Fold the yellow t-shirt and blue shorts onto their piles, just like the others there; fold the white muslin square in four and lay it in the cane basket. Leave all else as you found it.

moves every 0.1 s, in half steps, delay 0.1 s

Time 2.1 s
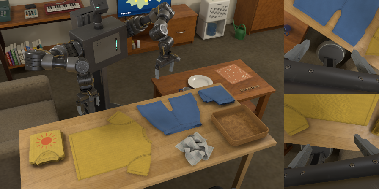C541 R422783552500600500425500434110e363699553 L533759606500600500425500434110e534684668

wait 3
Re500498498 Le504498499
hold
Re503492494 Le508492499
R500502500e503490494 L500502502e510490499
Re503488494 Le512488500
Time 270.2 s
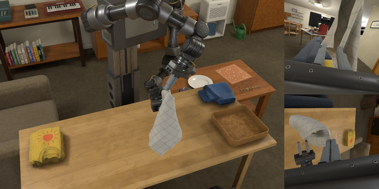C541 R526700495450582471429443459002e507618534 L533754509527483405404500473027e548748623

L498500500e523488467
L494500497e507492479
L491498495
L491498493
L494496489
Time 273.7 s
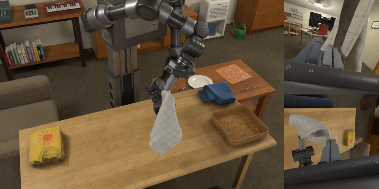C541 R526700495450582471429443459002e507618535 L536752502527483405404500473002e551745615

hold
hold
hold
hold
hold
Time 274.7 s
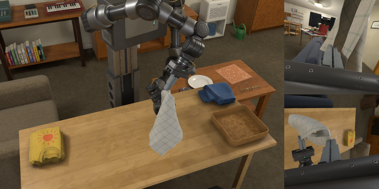C541 R526700495450582471429443459002e507618535 L536752502527483405404500473002e551745615

hold
hold
hold
hold
hold
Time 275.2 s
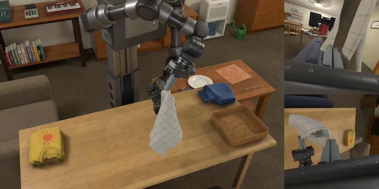C541 R526700495450582471429443459002e507618535 L536752502527483405404500473002e551745615

hold
hold
hold
hold
hold
R502504502500494500500 L507498507503502496500
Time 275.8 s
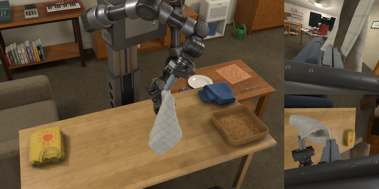C541 R526700495450582471429443459002e507618535 L536752502527483405404500473002e551745615

R504508503500486500500 L512496514507504493500
R505510505500480502500 L518494519510506489500
R505512507498480502500 L519494521510506489500e561498515
R505514507498478500500 L521494521512506488500e562494515
R503514505498478500500 L521492521512506488500
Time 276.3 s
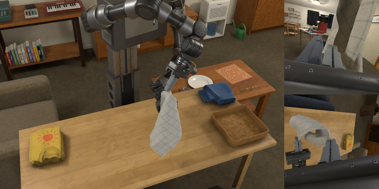C541 R527702496453581465435442452002e506617534 L539751505523487404403507476002e561745618

R503514505500478500500 L519492523512508488500
R505516507500476502500 L521492523512508488500
R507516509500474502500 L523492525514508486500
R506516511498472502500e499490506 L525492526514508486500
R505518511498472500500e497490506 L524490528514508486500
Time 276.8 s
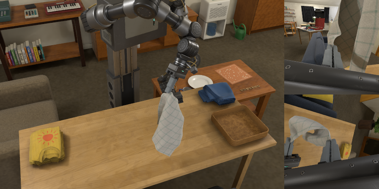C541 R528706497461580456447441440002e505615534 L544749511516496401403520484002e576743623

R504520513498472500500 L524488528514510484500
R504522513498470500500 L524490528514510484500
R504522515498470502500e497504490 L526488528516510484500
R504524517498470502500e495512481 L524490530516510484500
R503524519498468500500 L526488530517510482500
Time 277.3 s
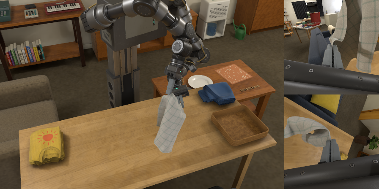C541 R529711501473579445464439429002e504614534 L551747519508508401406535495002e591738629

R501526520498468500500 L526488530517510482500e561464515
R501524522498466502500 L526484530517510482500e561458515
R501526522498466502500 L526486530517510482500e559456514
R501524522498466502500 L526486530519510482500
R501524520498468500500 L526488530519510482500
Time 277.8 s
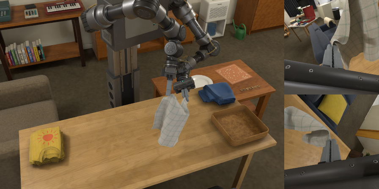C541 R530718506489578438486437423002e504616532 L557743526502522402413548509002e606728634

R499524520498468500500e500516486 L524488530519510482500
R499522518499468496500e492524471 L522490529516510484500
R498520516501468494500e486520468 L520488529516512484500
R498520516503470490500 L520490527516512484500
R498520516504470488500 L520490527519510482500
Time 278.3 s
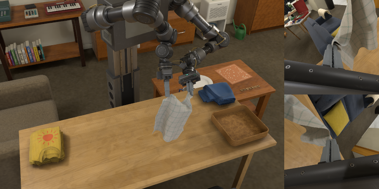C541 R530724511509577437507436423002e503620528 L563740534498537407422558525002e619716637

R499518518504470488500 L520490527519510482500
R499516518503472490500 L518492527516510484500
R498516516503472490500 L518492527516510484500
R496516516504472488500 L516492527516508484500
R496516514504474488500 L515492524516508484500
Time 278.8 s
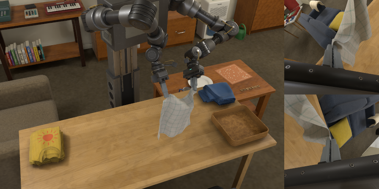C541 R530728515532577445521437425002e499624521 L569738541497550414434564540002e629699638

R496514514503474490500e459538450 L513494524516508486500
R496514514503474490500e442546437 L513496522514508486500
R496514514503474490500e433554434 L513496522514508486500
R496512512503478490500e426550437 L511496520514508488500
R496510512503478492500e416554437 L512496518514508488500
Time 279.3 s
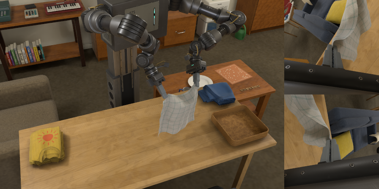C541 R529732519550575456532437429002e487633507 L573736547498561421446566552002e635682633

R498508512503480492500e404564438 L510498518514508488500
R496510512503480492500e393572440 L510496518512506490500
R496510512503480492500 L508496515512506490500
R497506510501482492500 L508498513509504491500
L505498509507502495500
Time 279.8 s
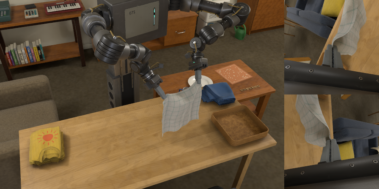C541 R528735521561572468540437434002e464649493 L575735552500569428456565562002e635668626

hold
hold
R502500502
hold
hold
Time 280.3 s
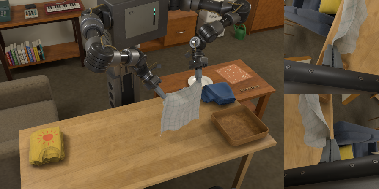C541 R528735522564571470541436436002e455655490 L576735553501571430458564564002e635664623

hold
hold
R500500500
R500500500 L500500500
hold
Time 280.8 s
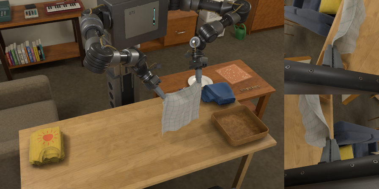C541 R528735522564571470541436436002e455655490 L576735553501571430458564564002e635664623

hold
hold
hold
hold
hold
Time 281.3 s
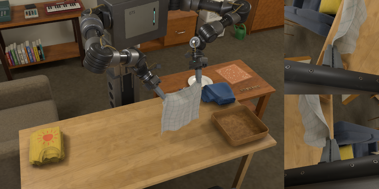C541 R528735522564571470541436435002e455655490 L576735553501571430458564564002e635664623

hold
hold
hold
hold
hold
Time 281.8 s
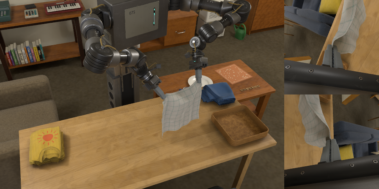C541 R528735522564571470541436435002e455655490 L576735553501571430458564564002e635664623

hold
hold
hold
R491506505502500502500 L499504510502502500500
R484512510504500503500 L499510518504502501500
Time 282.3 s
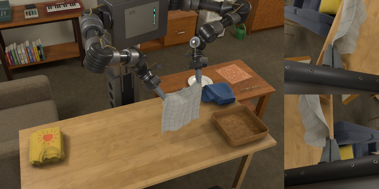C541 R528735522564571470541436435002e455655490 L576735553501571430458564564002e635664623

R480516513506498503500 L501516524506500501500
R480518513506498503500 L499518524506500503500
R480520513505500505500 L495520523506500503500
R484522516505500505500 L493522523506500503500
R485526518507500505500 L493526523507500505500e501510506
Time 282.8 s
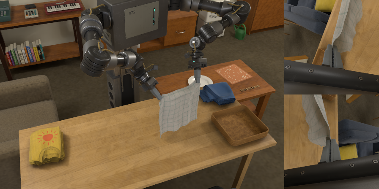C541 R523740525562574474544440433002e452659489 L575739559499574433457560567002e636666626

R487528520509500505500 L491530523509500505500
R485530520509500505500 L489532521509500505500
R483532520509500505500 L487532520509500505500
R483534522509500505500 L487534522509500505500
R485532522509500505500 L486532526509500505500
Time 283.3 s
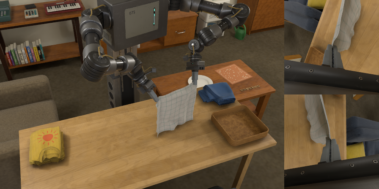C541 R519747530558579480546448429002e451665489 L573747564496579439454553571002e636670627

R484532524509500507500 L484532528511500508500
R482532526511500508500 L484534528511500508500
R482532528511500508500 L484534528511500508500
R480534529513500508500 L482532528511500508500
R480532529513498508500 L480530529513500508500
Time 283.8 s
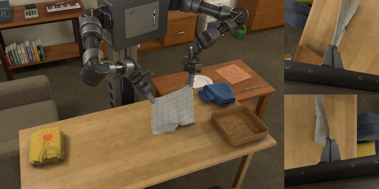C541 R515756536553584487549457424002e450672490 L569756571491584446451543576002e635676628

R480532529513500508500e499520506 L480532529513500508500
R480530529511500508500e505516505 L481532532513500508500
R481532534511500508500 L481532532513502508500
R481532532511500508500 L481532532511500508500
R482532530511500508500 L482532530511500508500
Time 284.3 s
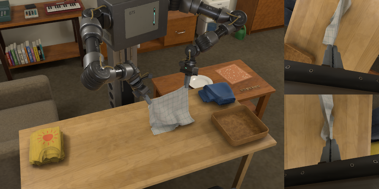C541 R510764544547588496552469420002e449678491 L564764579485588456449531580002e634680628

R480530529511500508500 L480530529509500505500e498520502
R480530529509500505500 L480530529509500505500e496520501
R480528527507500505500 L482528530507500505500e495522507
R480528527507500505500 L482528530507500505500
R482526528507500505500 L484528528507500505500
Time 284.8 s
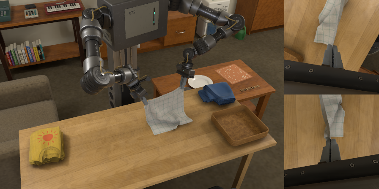C541 R505772551542591503553478418002e448685493 L559771586480591462447522582002e633686629

R482526528508500503500 L484526526507500505500
R484524526508500503500 L484524526507500505500
R484524526508500503500 L482524526508500503500
R484522524505500505500 L484524526506500503500
R485522522505500505500 L486522524506500503500
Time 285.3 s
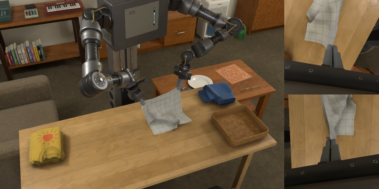C541 R500778558539592509554485417002e445693495 L554778593477592468447515583002e631692631

R487520522506500503500 L487520522505500505500
R487518520506500503500 L487518520505500505500
R487516518506500503500 L487518518506500503500
R488514516504500503500 L490514517
R492510511 L492510511504500501500
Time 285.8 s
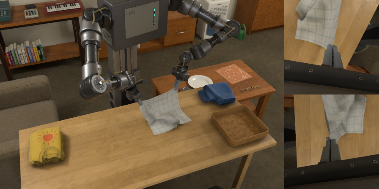C541 R497783563536592513554491416002e443698497 L551783598474592472446510584002e630697634

hold
hold
hold
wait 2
R502500500 L502500500
hold
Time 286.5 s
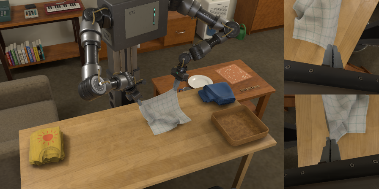C541 R496784564536592513554491416002e443700498 L550784599474593473446509584002e629698633

hold
hold
R495498505502500502500 L497500506500500502500
R493498509504500503500e508494497 L494500511502500502500
R490500515506500503500 L491500517504500503500
R490500517506500503500 L489500519506500503500
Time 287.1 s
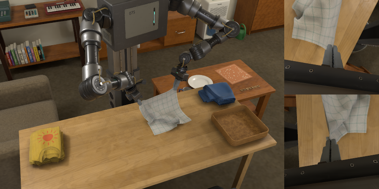C541 R496784565535592514554492416002e444700498 L550784600473593474446508584002e629698635

R485500518505500505500 L487500518505500505500
R485500520505498505500 L485498520505500505500e499498494
R485500520505498505500 L487498522505500505500e499498494
R485500520507500505500 L487500522507500505500e497502495
R485500520507500505500 L487500522507500505500e498504500
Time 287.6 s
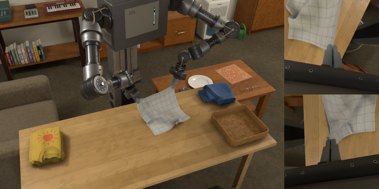C541 R493784570532593519555498416002e445700498 L547784605470593478446503584002e629698634

R485500522508500503500 L485500520508500503500
R485500522506500503500 L487500522506500503500
R485498520505500505500 L487500520506500503500
R487500518505500505500 L487500520505500505500
R488500516506500503500 L489500519505502505500
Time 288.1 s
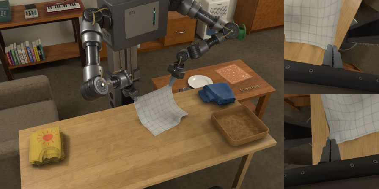C541 R489784575529593524555505416002e445702499 L543784610467593483446496584002e628699634

R488500514506500503500 L490500517505500505500
R490500513504500503500 L490498515504500503500
R495500507
R497500504
hold
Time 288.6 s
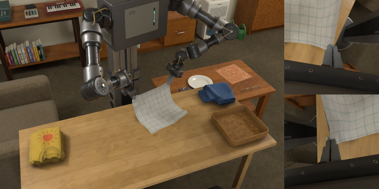C541 R487784579527592527554509417002e445703500 L541784614464592486446492584002e628700634

hold
hold
hold
R505500491502498502500 L505502493504498501500
R513500482505498505500 L512504486508498503500
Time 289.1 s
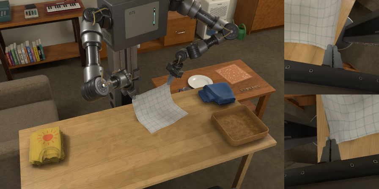C541 R487784579527592528555509417002e445703500 L541784614464592486446491584002e628700634

R516502476505498507500 L517504480510496503500
R518504474505496507500 L517504478510496503500
R518504472507496507500e518470488 L518506476512496504500
R518506472507496507500 L518508474512496504500
R518506470507496507500 L520508475512496504500
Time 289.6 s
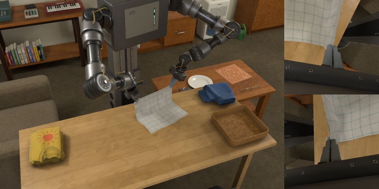C541 R491785572521592533556516419002e449697497 L545785608461592492444483581002e629696629

R521508469507494507500 L520510473512496504500
R523510469509496509500 L520512473514496504500e498482471
R522512471509496509500 L520516473514498504500
R522516471508496511500 L522518473514500504500
R520520471510498512500 L520522473513502506500
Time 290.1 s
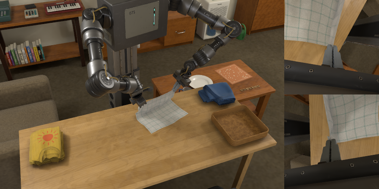C541 R497787565513591540558526423002e452693496 L550789601458591501442472577002e628692623

R520524471510500512500 L520524473515502506500
R522526471510498512500 L522526473515502506500
R520528471510498514500 L520526475513500506500
R520528471508498513500 L520526477513500506500
R520528475508500511500 L520526477512502504500
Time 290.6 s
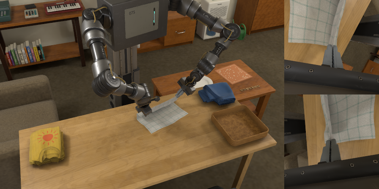C541 R502794557502587549555540427002e459693498 L555795595453587513445459573002e625693616

R518528474507500509500 L518526476510502503500
R518528474507498509500e538508518 L517526478510502503500
R518526476505498509500e540506518 L515524478510502503500
R517524478505498507500 L515522480508500501500
R515524480505500507500 L515522482506500501500
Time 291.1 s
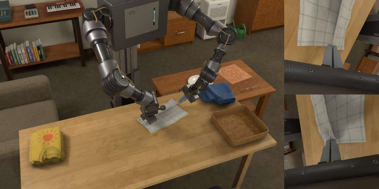C541 R507801551494584554552548430002e468696502 L560801588450584521448451570002e620696609

R513522480505500507500 L514520484506502503500
R511520481503498505500 L512520484508502503500
R510520483503498505500 L510518485
R510518485 L510516487504500501500
R507510493501500504500 L507510493504500501500
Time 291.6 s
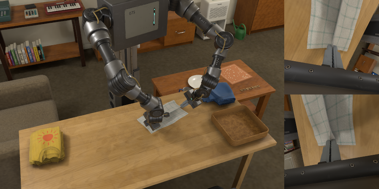C541 R510806546490581558551554433002e475700507 L563806584448582526449447568002e614700604

R503504496500500502500
hold
R498500500
hold
R500500498 L502502498
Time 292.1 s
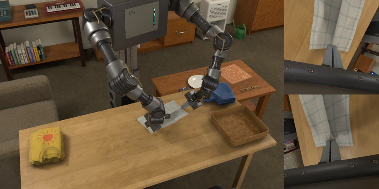C541 R511807546489581558550554433002e478701509 L564807584448581527449445567002e613701602

R505504495502500500500 L505506495
R508510489 L507508491502502502500
R508512487502500502500e515518520 L508510487
R508512485502500502500e515520522 L510512485502500502500
R510514487502500502500e521520525 L510514485
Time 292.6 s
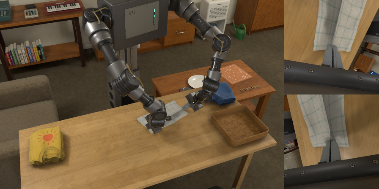C541 R513809543489580559550556433002e480703511 L565809582447580528451444567002e611702600

R510514487502500502500e523516525 L510514487502500500500
R508510489e521514523 L508510489
R505508493e514508516 L505508493502500500500
L503504496
R500500498500500500500
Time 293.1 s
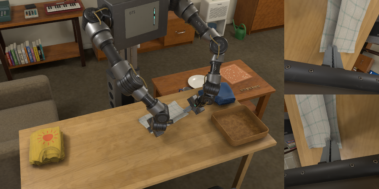C541 R515812541488579560549557434002e484707517 L567812579446579529451443566002e606704597

hold
hold
R500500500
R500500502500500500510 L500500500500500502510
R497498504500500500507 L500498502500500502507
R495496503500500500514 L497496504500500500514
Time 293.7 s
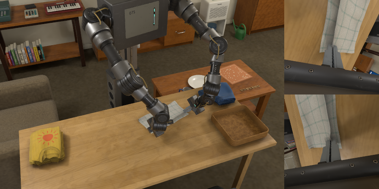C541 R515812541488579560549557434003e484707517 L567812579446579529451443566008e606704597

R497496504 L497496506
R497496504 L495496505
R497496506 L497496506
R497496504 L497496504
R497498504
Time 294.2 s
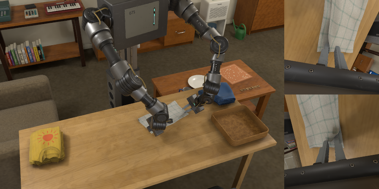C541 R514811542488579560549557434016e483706516 L566811580446579529451443566016e607704598

R500498500 L500500498
R505498495 L505498493
R508498487 L508498489
R510498483 L512496484
R515494482 L513494482
